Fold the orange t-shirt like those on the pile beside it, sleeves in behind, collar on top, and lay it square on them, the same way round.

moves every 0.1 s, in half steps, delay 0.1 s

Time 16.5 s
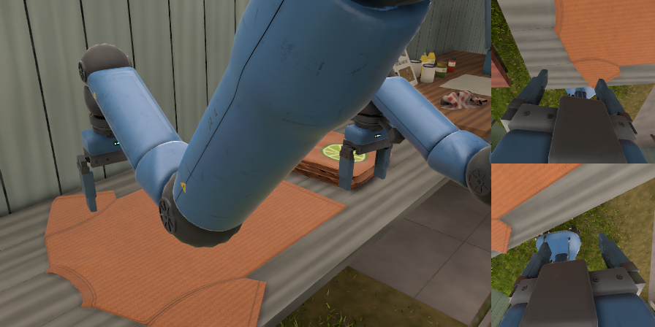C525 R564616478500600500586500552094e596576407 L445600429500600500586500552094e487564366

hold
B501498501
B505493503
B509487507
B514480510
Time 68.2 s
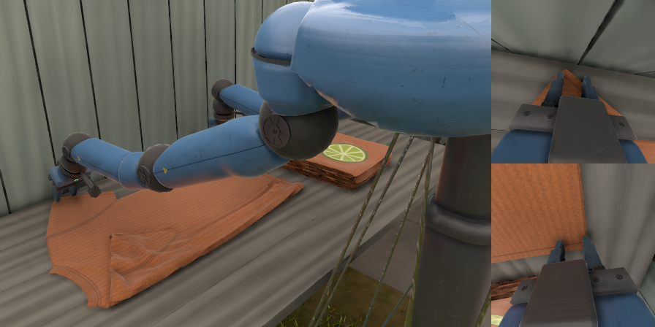C525 R483659603500600500428500569037e538598545 L372657537456580542569500572037e458599461

R502512500 L498510502
R502506500500500500497 L500506500500500500497
hold
hold
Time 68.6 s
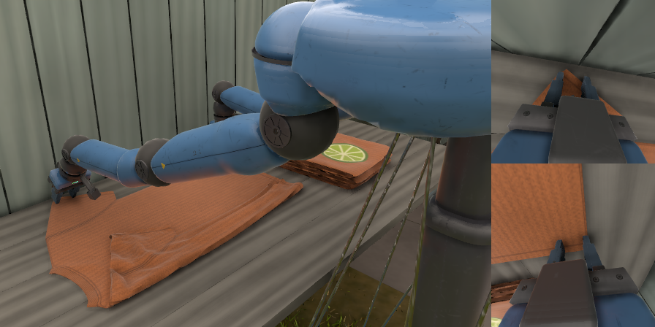C525 R483661603500600500428500569037e538598546 L372659538456580542569500572037e457596462

R502506500500500500496
hold
R500506500500500500503 L500504500
hold
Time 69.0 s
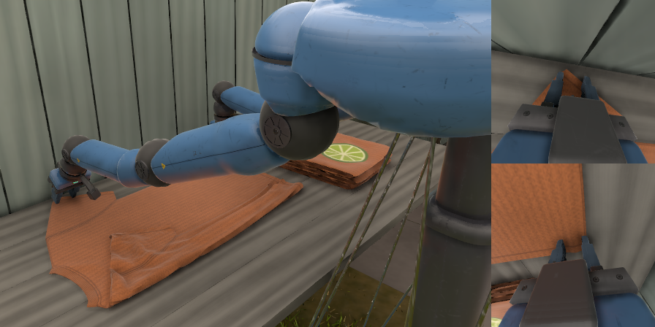C525 R484661603500600500428500569033e538598545 L372659538456580542569500572035e457596462

hold
hold
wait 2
R502506498500500500493 L500504500500500500494
R504506499500500500490 L500504500500500500490
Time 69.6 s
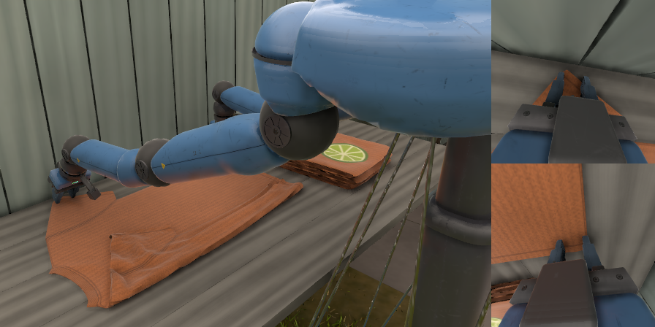C525 R483660603500600500428500569036e538598545 L372659538456580542569500572034e457596462

R504506497 L500504498
R504506497500500500490 L502504498498500500492
R504506497
R504506497498500500497 L502504498500502498496
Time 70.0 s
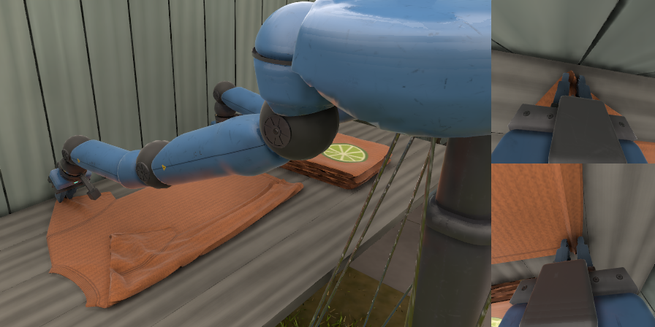C525 R484660603500600500428500569017e539600545 L372659537456580542569500572018e457597462

R505506495
R505506495500500500494 L500504498500500500495
R505506495 L502504498
R504506497500500500497 L502504498498500500497
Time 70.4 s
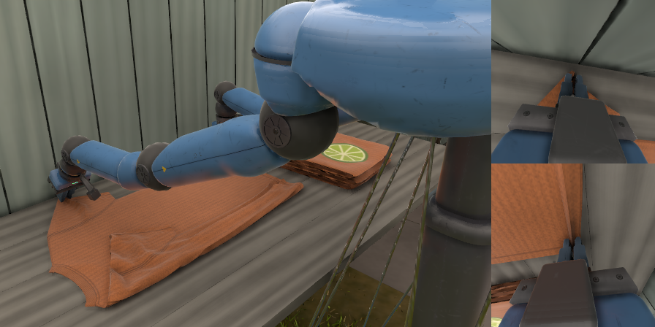C525 R485660602500600500428500569008e540603544 L372659537457579543570499572008e457599461

R504506497 L502504498
R505506495 L502504498
R507506495
R507506495 L502504498
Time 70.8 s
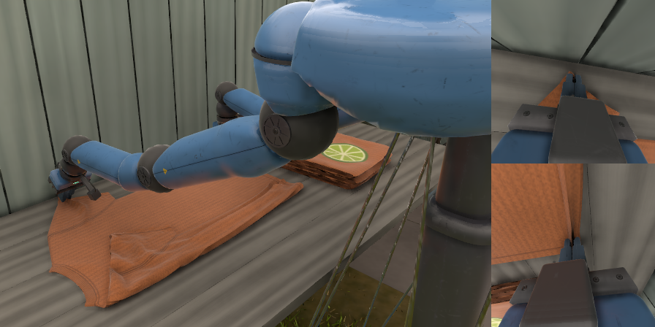C525 R486660601499600500428499569005e541604543 L372659537457580542570500572004e458599461

R504506497498500498490
hold
hold
R502496496502500502500 L507482493500500500500
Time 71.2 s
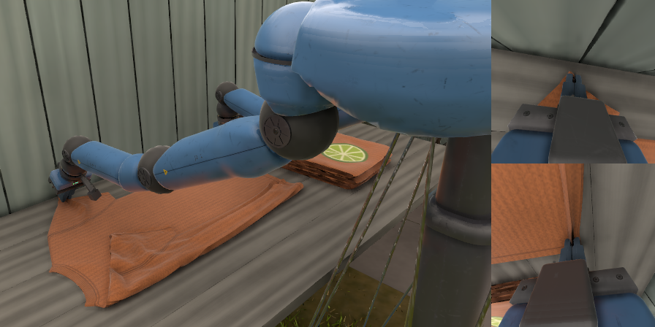C525 R486661601500600500428500569005e541604543 L372659537457580542570500572004e458600461

R505488495503500504500 L516460486
R507484495503500504500 L518450482502500502500
R509482493503500504500 L521448480
R509484493505500505500 L521452478502500502500
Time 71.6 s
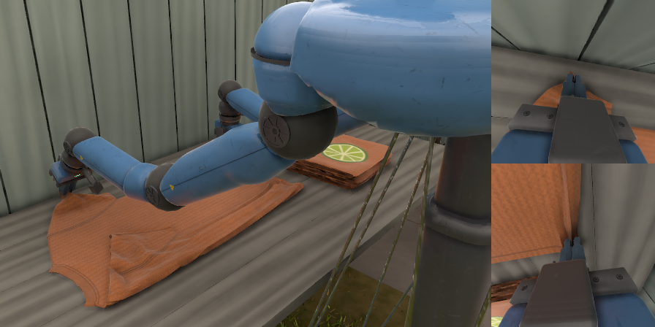C525 R487658600497600502428497569005e543608541 L376651534456579543570500572004e462608457

R507486493505500505500 L521454478502500502500
R507488493505500505500 L523456477502500502500
R507488493505500507500 L525454475504500502500
R509488491505500507500 L528454471504500502500
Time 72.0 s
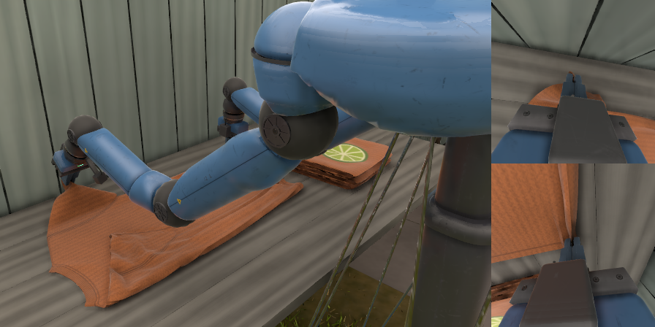C525 R489655598493599507428490569005e546615537 L381639528454577544570500572004e467617453

R511488491507500507500 L530454470502500502500
R511488491507500507500 L532454470502500502500
R511488489507500507500 L532458468504500502500
R511490489507500507500 L535462466504500502500
